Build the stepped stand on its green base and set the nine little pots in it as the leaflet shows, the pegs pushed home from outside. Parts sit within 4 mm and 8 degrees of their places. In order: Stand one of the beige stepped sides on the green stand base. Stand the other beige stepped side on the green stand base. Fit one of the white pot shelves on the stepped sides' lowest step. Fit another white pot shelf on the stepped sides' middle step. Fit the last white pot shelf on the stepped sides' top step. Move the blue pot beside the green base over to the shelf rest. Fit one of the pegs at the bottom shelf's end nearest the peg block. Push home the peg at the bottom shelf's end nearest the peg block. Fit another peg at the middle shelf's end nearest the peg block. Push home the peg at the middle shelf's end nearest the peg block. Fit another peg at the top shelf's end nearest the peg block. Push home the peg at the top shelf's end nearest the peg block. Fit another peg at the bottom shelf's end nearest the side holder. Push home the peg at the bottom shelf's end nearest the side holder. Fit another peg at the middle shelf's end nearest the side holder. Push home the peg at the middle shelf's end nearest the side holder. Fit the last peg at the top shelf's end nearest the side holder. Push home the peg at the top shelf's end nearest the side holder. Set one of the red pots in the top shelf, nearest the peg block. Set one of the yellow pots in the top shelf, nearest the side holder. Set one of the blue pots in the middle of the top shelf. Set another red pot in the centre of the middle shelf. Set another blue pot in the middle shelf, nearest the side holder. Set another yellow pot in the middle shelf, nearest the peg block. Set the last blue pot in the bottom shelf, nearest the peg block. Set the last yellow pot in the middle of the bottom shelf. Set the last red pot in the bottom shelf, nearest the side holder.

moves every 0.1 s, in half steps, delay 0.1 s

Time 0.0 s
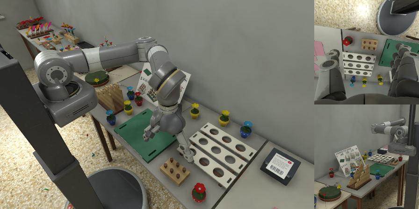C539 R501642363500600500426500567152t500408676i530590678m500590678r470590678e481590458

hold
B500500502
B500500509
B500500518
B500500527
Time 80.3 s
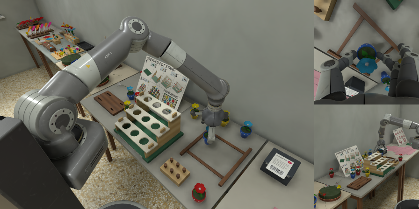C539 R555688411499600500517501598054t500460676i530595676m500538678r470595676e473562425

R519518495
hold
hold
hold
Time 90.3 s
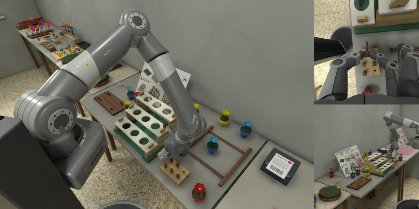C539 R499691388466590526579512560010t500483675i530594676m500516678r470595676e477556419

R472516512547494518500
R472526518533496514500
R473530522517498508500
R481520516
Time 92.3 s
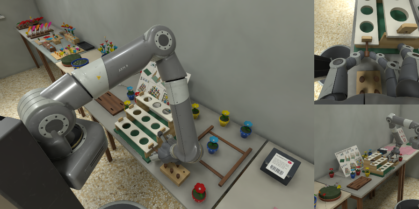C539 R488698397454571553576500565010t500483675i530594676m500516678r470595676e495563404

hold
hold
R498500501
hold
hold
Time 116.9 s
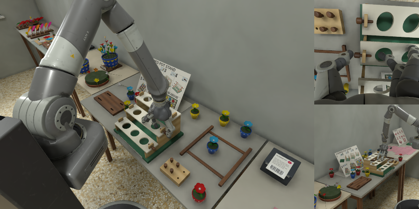C539 R494685423501600499432502574073t500449675i530617663m500545678r470619662e448528420

R499488498
R500470500i500503497
R500460500
R500462500
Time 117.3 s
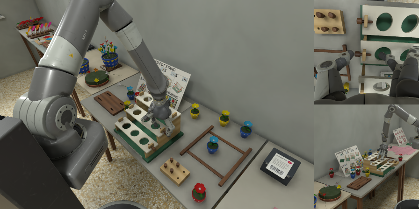C539 R494682423501600499432502574073t500450675i530620661m500546678r470624657e446526419

R500476500i500505496
R502490499
Ri500502498
R500500500
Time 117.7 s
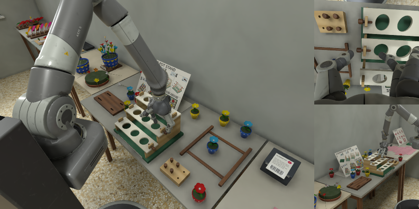C539 R494677423501600499432502574073t500450675i530624657m500546678r470625657e443522417

Rt500502500m500498500
R501484496500504500500t500510500m500490500
R504460491499508498500t500512500m500488500
R511450472498520494500t500512500m500488500
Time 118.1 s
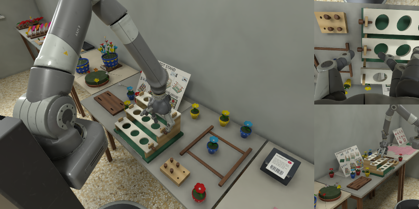C539 R494674423502600499434502575064t500455676i530624657m500542678r470625657e442521417

R520454451499536490500t500512500m500488500e468476482
R526464437501546489500t500512500m500489500e475482486
R529474434501550487500t500510500m500495500e485488490
R529488434500550485500t500505500m500495500e496494495
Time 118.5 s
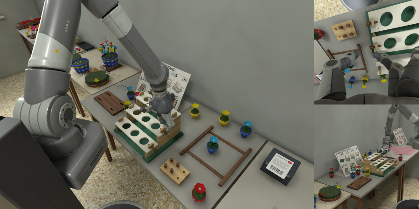C539 R499665411508600498458505591036t500468676i530624657m500528678r470625657e436515413

R527500434502550485500t500500501m500498499e510500497
R529516434504548486500t500504499i500498502m500490498r500498502e529506498
R529530434504548486500t500501500i500500499m500498500r500501500e550510494
R522538446503538489500t500506498i500497502m500492498r500497503e561510489
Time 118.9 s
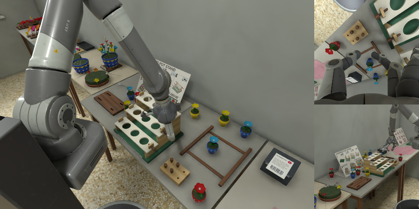C539 R505666396518598496496505600026t500472676i530624658m500522677r470624657e439515411

R513542465502524493500t500501500i500501499m500504501r500500499e563512489
R506544478503516495500e547526506
R505546482503514495500t500499501r500502498e523548537
R507560481503514495500r500505496
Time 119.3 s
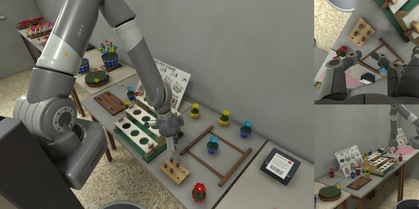C539 R508676388522597494516503599026t500474675i530625657m500523678r470620661e452519410

R510574483502512493500r500505496
R510572485502512493500
R507560488503510495500
R504538491
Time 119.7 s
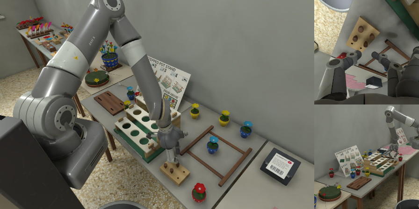C539 R510691385524597493526501597028t500473676i530625657m500525678r470624658e453539426

hold
R500500500500500500500
hold
hold
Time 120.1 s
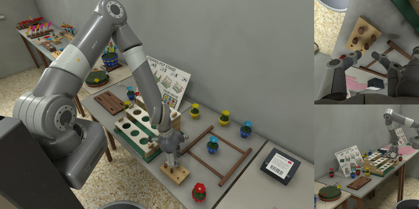C539 R511694384525597493527500596028t500473676i530625657m500525678r470623658e454547429

hold
hold
R500522500
R502542499e490564530
R502542499
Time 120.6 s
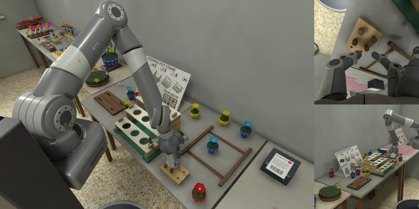C539 R510698384525597493527500596028t500473676i530625657m500525678r470623658e454549430

R501532502
R498516501
R500504500
R500500500
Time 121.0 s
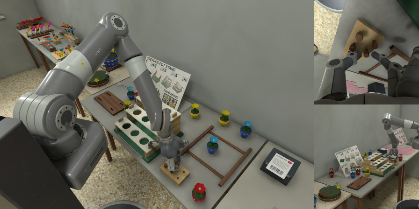C539 R511703384525597493527500596028t500473676i530625657m500525678r470623658e452559435

hold
Rt500504500m500496500
Rt500505500m500495500
Rt500505500m500495500
Rt500505500m500495500
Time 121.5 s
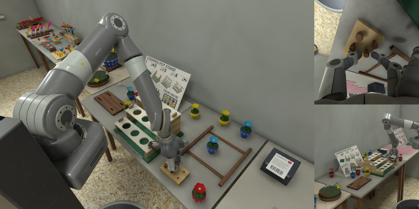C539 R511703384525597493527500596023t500476676i530625657m500522678r470623658e452559435

Rt500505500m500495500
Rt500505500m500495500
Rt500505500m500495500
Rt500504498i500498502m500492497r500500499
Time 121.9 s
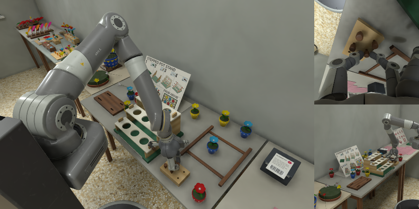C539 R511703384525597493527500596014t500481676i530625657m500517678r470623658e452559435

Rt500509496i500493506m500484493r500497503
Rt500513494m500478489r500493506
Ri500492506m500479490r500492506
R500496500t500514494i500492506m500478490r500491507
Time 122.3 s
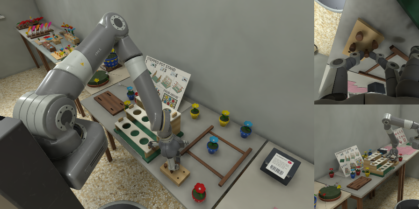C539 R511703384525597493527500596010t500482676i530620661m500516678r470620662e452559435

R500490500i500492506r500493505
R500480500i500492505r500493505
R500472500i500492505r500496503
R501460504503502503500i500492505r500496502
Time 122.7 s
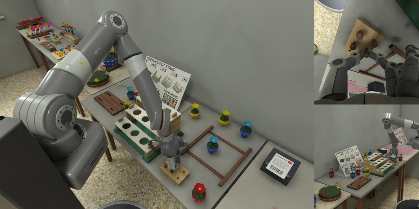C539 R511701384525597493527500596010t500482675i530611668m500516678r470610669e452557434

R505450509508504508500i500492505r500499500
R511454518519506517500i500492504e562416431
R515464523526510526500e584424414
R521470530529514531500e586444412
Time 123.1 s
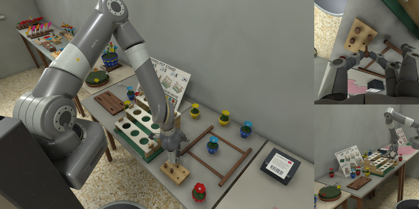C539 R511691387519598500529495595010t500482675i530601674m500516678r470602674e458542425

R522472533532514535500i500496502
R520474534534514538500
R520474534532516541500
R520476536533516543500
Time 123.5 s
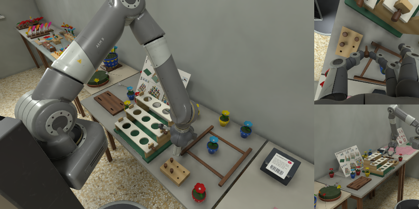C539 R515685394495597522542482589010t500482675i530596676m500516678r470602674e475534408

R521478538533514543500
R520478536531514543500
R518478536529514546500
R519480538529512546500e565560451
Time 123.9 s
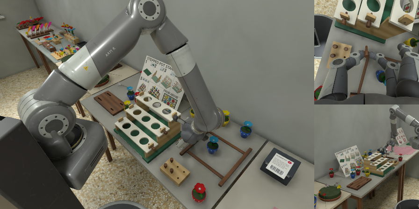C539 R519679403470584545558479579010t500482675i530595677m500516678r470602674e490539396

R519480538527510546500
R519480540527510546500
R519482538528510548500
R516482537525508547500
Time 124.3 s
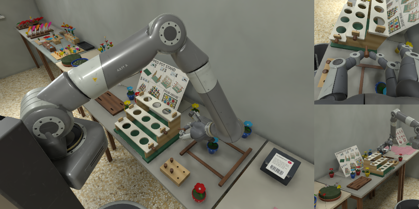C539 R523674412449560562570486570010t500482675i530595677m500516678r470602674e503552385

R515486539523506546500
R504498538518504534500
R493514533512504522500
R488516524
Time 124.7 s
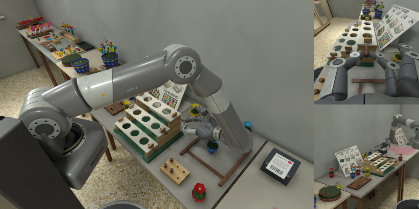C539 R526671420437531572575498566010t500482675i530595677m500516678r470602674e511569375

R493510510503502503500
hold
R500500500
hold
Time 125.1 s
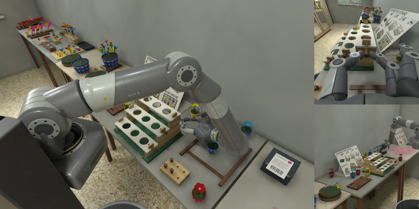C539 R524673423437526573576500565010t500482675i530595677m500516678r470602674e512574375

hold
hold
hold
R495500504502500501500
R490498509503500503500
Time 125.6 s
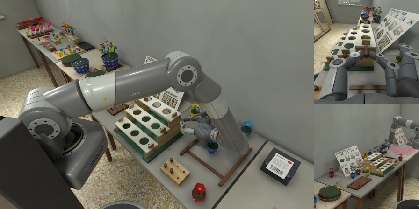C539 R524673423437526573576500565010t500482675i530595677m500516678r470602674e512573375

R489500511
R491502511e497504513
R494506508e497508513
R495508505
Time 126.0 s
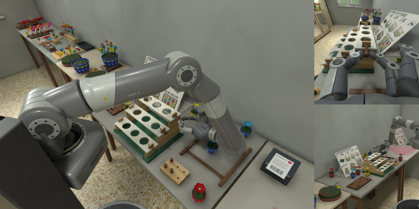C539 R522673425437524574576500565010t500482675i530595677m500516678r470602674e511574377

R495506504
R495502505
R492500508
R492498508
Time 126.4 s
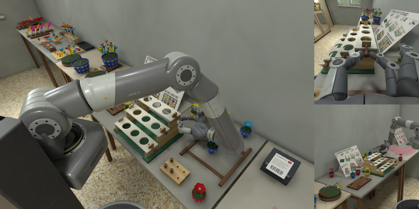C539 R521674426437524574576500565010t500482675i530595677m500516678r470602674e511575378

R495498505
hold
hold
hold
hold
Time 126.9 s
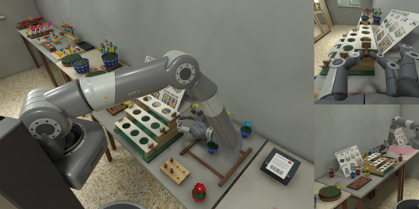C539 R520674428437524574576500565010t500482675i530595677m500516678r470602674e510574379

Rt500507498m500489496r500503498
Rt500499500m500499500r500501500
Rt500498500m500501500
Rt500497500m500502500
Rt500497500m500503500
Rt500492500i500509496m500508500r500507496
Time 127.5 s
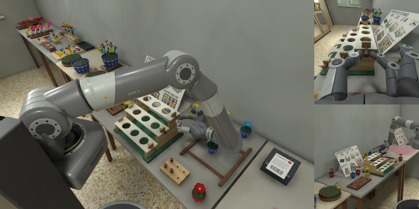C539 R520674428437524574576500565015t500479676i530595677m500518678r470602674e510574379

Rt500484500i500517491m500516500r500513491
Rt500477500i500518489m500523500r500511492
Rt500473500i500514490m500527500r500510493
Rt500472500i500513491m500528500r500512491
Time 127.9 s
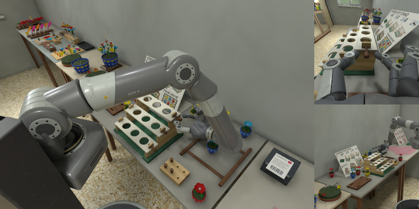C539 R520674428437524574576500565050t500463676i530611668m500536678r470613667e510574379

Ri500512491r500510492
hold
Ri500504496r500504496
Rt500497500
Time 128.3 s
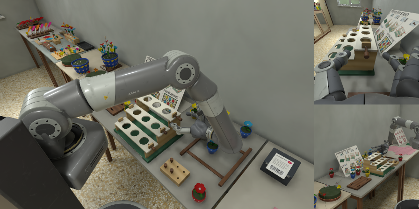C539 R520674428437524574576500565095t500440676i530624658m500559678r470623659e510574379

R506492492i500501499r500502498
R517476479i500505496r500504496
R520468476500498494500i500505496r500503497
R515474486500496485500r500504496
